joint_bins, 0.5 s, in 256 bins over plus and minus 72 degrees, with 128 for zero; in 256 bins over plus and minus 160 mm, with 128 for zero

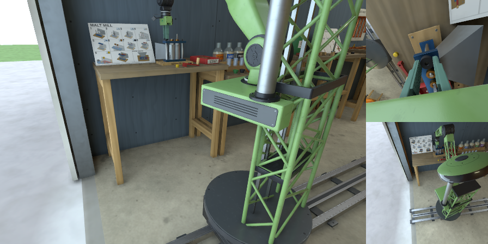R joints 8 37 92 0 51 -84, 892 -124 968, 0 0 -100, 97 -25 0, 27. Torso joints 560. Base. Camera -367 773 1018, 70 -59 -40, -64 -77 1

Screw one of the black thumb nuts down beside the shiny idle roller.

128 128 128 128 128 206 0 128 128 128 128
